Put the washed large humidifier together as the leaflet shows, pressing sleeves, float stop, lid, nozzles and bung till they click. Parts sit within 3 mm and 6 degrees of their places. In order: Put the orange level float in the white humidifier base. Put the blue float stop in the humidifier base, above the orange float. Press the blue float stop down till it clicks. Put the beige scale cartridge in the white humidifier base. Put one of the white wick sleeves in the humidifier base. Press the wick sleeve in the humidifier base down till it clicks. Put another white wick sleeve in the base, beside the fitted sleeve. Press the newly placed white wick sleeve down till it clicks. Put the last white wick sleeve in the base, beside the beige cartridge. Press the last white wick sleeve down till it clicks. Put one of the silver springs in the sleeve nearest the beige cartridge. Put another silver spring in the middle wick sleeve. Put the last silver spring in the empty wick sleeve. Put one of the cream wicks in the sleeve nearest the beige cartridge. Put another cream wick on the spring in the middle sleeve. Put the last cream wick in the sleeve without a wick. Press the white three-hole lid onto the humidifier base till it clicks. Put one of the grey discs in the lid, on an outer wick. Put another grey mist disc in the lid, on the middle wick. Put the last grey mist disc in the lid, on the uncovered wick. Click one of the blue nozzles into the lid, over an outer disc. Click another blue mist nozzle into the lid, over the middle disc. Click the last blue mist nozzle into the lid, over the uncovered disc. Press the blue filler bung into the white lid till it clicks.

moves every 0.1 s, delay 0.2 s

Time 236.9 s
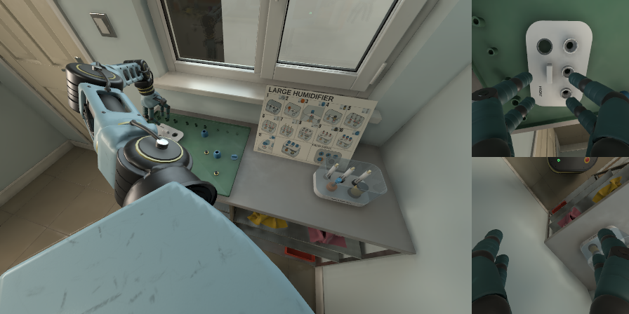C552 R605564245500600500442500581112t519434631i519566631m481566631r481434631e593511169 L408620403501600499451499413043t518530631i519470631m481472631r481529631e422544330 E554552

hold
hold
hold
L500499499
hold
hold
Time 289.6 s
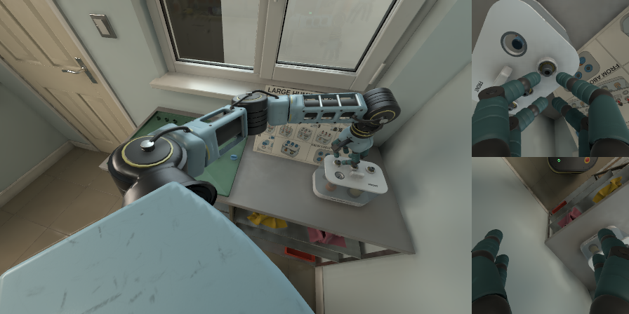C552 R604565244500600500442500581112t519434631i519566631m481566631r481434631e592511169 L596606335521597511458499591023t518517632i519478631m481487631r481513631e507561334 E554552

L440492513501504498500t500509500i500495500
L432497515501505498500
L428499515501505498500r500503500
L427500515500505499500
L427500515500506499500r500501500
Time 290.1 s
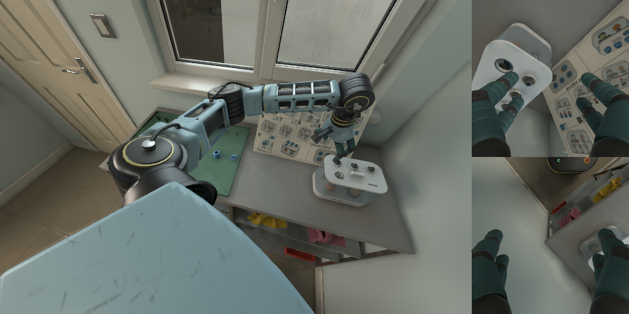C552 R604565244499600500442500581112t519434631i519566631m481566631r481434631e592511169 L578600340525596511462499593075t518545631i519454631m481456631r481544631e489561344 E554552

L427500515500506499500
L427500515500506498500
L427500514500505498500
L426500514500505498500
L427499514500505498500
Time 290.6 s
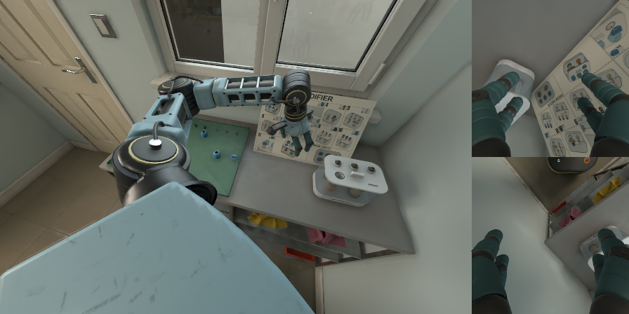C552 R604565245499600500442500581112t519434631i519566631m481566631r481434631e593511169 L549600346529595510470499595075t518545631i519454631m481455631r481545631e457558347 E554552

L427499515500506498500
L427499515500506498500e437463453
L427499515500505498500
L428498515500505498500
L428499515500505498500
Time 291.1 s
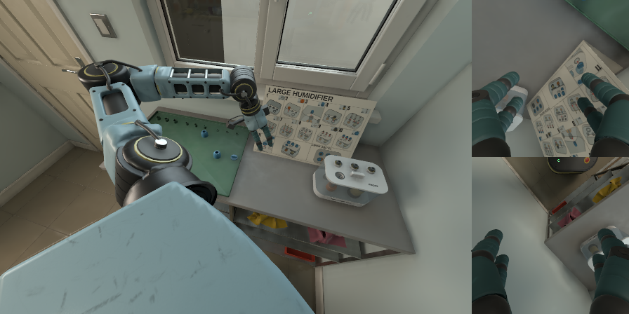C552 R605565245499600500442500581112t519434631i519566631m481566631r481434631e593511169 L519600353534594508477500597075t518545631i519454631m481455631r481545631e426543333 E554552

L428501515500505498500
L429505516500505498500e474492453
L432514516501505498500e481499462
L439526516501505498500e488506476
L454541515e496508494
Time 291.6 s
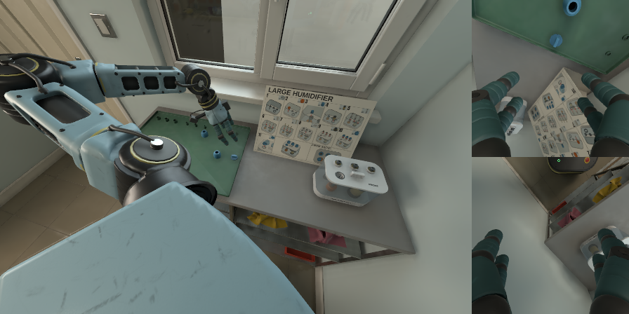C552 R605565245500600500442500581112t519434631i519566631m481566631r481434631e593511169 L490600360538592506484500599075t518545631i519454631m481455631r481545631e409533311 E554552

L472554513500502500500e502512510
L491557510
L503553506
L509542502
L510530500
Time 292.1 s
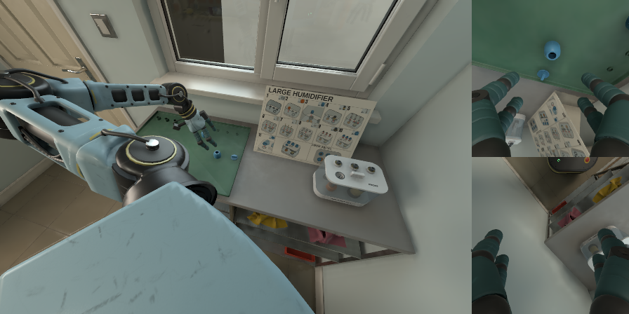C552 R605565245500600500442500581112t519434631i519566631m481566631r481434631e593511169 L473617366541591504489501599075t518545631i519454631m481455631r481545631e407537308 E554552

L507517499
hold
hold
hold
hold
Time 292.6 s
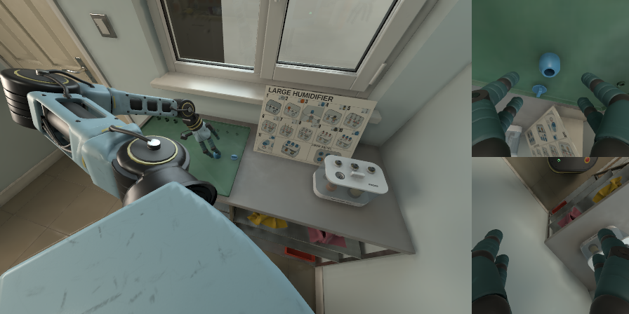C552 R605565245500600500442500581112t519434631i519566631m481566631r481434631e593511169 L475629367540591504489500599075t518545631i519454631m481455631r481545631e410540315 E554552

hold
hold
L502499498
hold
hold
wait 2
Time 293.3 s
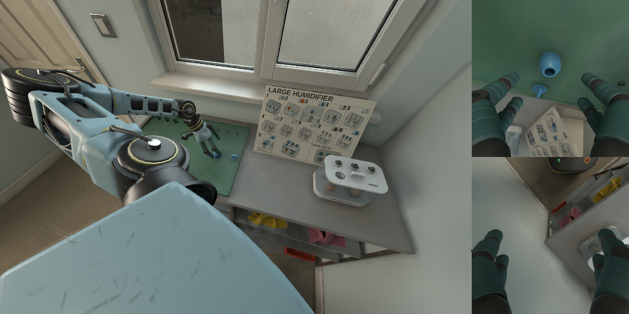C552 R605565245500600500442500581112t519434631i519566631m481566631r481434631e593511169 L476630367540592504489500599075t518545631i519454631m481455631r481545631e410539316 E554552

L506507499t500488500i500512500m500512500r500489500
L512515499
L515523499t500488500i500512500m500512500r500489500
L513526500t500488500i500512500m500512500r500488500
L508523500t500488500i500512500m500512500r500488500
L503518499t500495500i500511500m500511500r500488500
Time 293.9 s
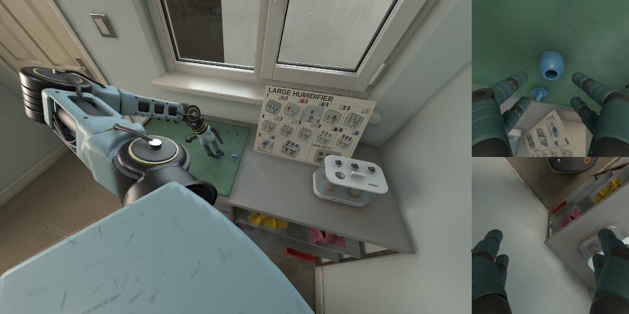C552 R605565245500600500442500581112t519434631i519566631m481566631r481434631e593511169 L480635367540592504489500599050t518532631i519466631m481467631r481534631e412541319 E554552

L500510499501500499500t500495500i500506500m500505500r500494500
Lt500498499i500502499r500498499
Lt500490497i500513496m500512496r500488496
Lt500482493i500525490m500524490r500477490
L500500499t500478491i500533485m500529485r500471486
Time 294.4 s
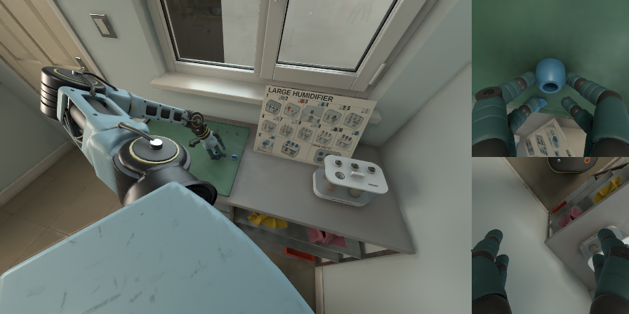C552 R605565245500600500442500581112t519434631i519566631m481566631r481434631e593511169 L481641367541591504489500599032t518524631i519476631m481477631r481523631e415543323 E554552

Lt500480492i500531486m500519490r500481490
Lt500482494i500529488m500509496r500491496
Lt500484495i500526490m500505498r500494498
Lt501486496i500524491m500503499r500496499
Lt501487497i500522493m500502500r500498500
L500494499t500481493i500530487m500510495r500490495
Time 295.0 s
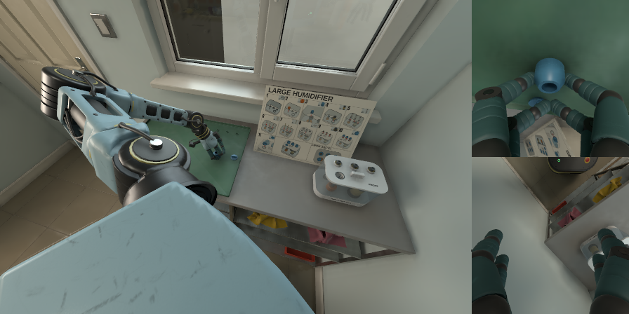C552 R605565245500600500442500581112t519434631i519566631m481566631r481434631e593511169 L481641367541591505489500599028t518521630i519477631m481494625r481506625e415543323 E554552

L499485499t500475490i500538481m500518490r500482490e494498492
L496472499t500475489i500538480m500518489r500482489e489495485
L491459497t500474489i500539479m500519488r500481488e484492476
L485449497
L480441496
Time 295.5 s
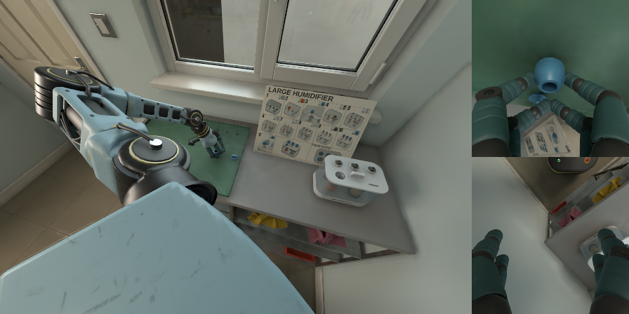C552 R605564245500600500442500581112t519434631i519566631m481566631r481434631e593511169 L481637367541591505489500599027t519521630i519477631m481495625r481505626e414542321 E554552

L482437494
L491437492e488489471
L509446488e494494484
L531459485499500500500
L550474483499499500500
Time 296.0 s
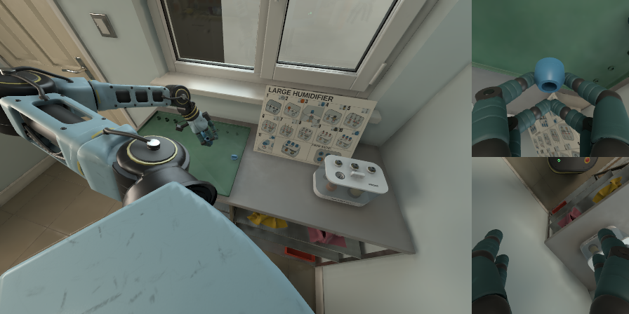C552 R605564245500600500442500581112t519434631i519566631m481566631r481434631e593511169 L475614366541591505489499599027t518520630i519477631m481495625r481505626e407536308 E554552

L563486482
L568493481500498499500
L570496480500498499500
L570497480500498499500
L570497480500498499500
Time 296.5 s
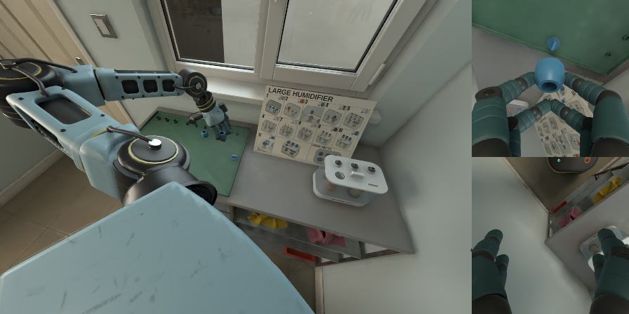C552 R605565245500600500442500581112t519434631i519566631m481566631r481434631e593511169 L493603360540592505487500599027t518520630i519477631m481495625r481505626e410535314 E554552

L570498480
L571498481500498499500
L571498481500498499500
L570497481501498499500
L570497480501498499500
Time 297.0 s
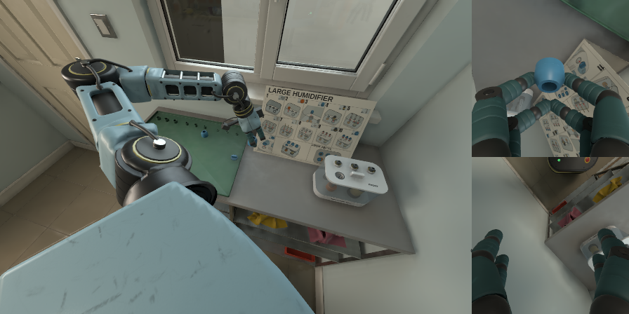C552 R605565245500600500442500581112t519434631i519566631m481566631r481434631e593511169 L523602352539592506485500599027t518520630i519477631m481495625r481505626e426544334 E554552

L570497480501498499500e571527524
L570498480501498499500
L570498481501498499500
L570498481501498499500
L569498481501498499500
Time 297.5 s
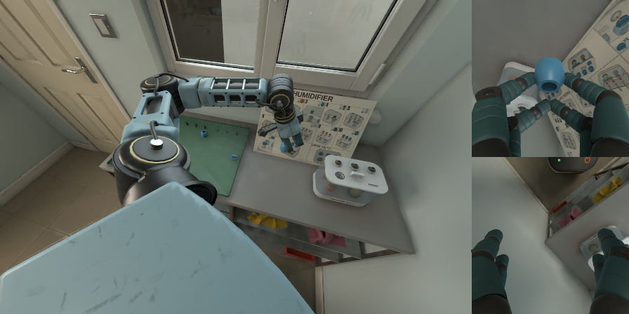C552 R604565245500600500442500581112t519434631i519566631m481566631r481434631e593511169 L552601344539592507482500598027t518520630i519477631m481495625r481505626e454557346 E554552

L569498481501498499500
L569498481501498499500
L569497481501498499500
L569497481501498499500
L569498482501498499500
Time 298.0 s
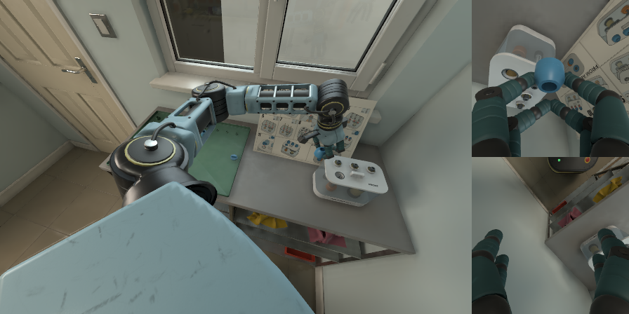C552 R604564245500600500442500581112t519434631i519566631m481566631r481434631e592511169 L581601337539592508479500598027t518520630i519477631m481495625r481505626e484561345 E554552

L568498482501498499500
L564500483
L559501485501498499500
L546506488
L530510492
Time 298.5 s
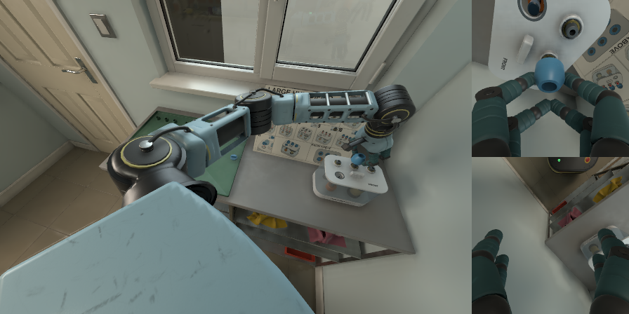C552 R604564244500600500442500581112t519434631i519566631m481566631r481434631e592511169 L610600329539592509476501597027t518520630i519477631m481495625r481505626e512559331 E554552

L514511497
hold
L500503502
hold
hold
